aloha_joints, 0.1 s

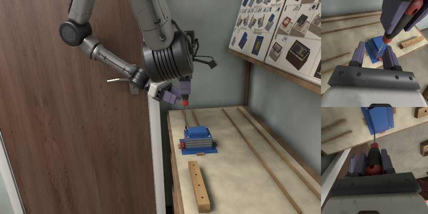R joints 17 -8 -71 82 14 -96 87, 267 157 232, 0 0 -100, -26 -97 0, 33. L joints -35 25 -14 97 -43 19 49, 242 215 186, 75 -55 -36, -59 -81 0, 45. Torso joints 692. Base. Camera 70 -701 489, 11 93 -34, 99 -14 -5
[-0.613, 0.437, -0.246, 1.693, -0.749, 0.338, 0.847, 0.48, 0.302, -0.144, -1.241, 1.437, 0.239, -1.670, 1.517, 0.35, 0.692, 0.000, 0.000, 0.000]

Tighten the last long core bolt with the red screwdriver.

[-0.614, 0.437, -0.246, 1.694, -0.749, 0.338, 0.847, 0.48, 0.300, -0.144, -1.241, 1.437, 0.238, -1.670, 1.971, 0.00, 0.691, 0.000, 0.000, 0.000]
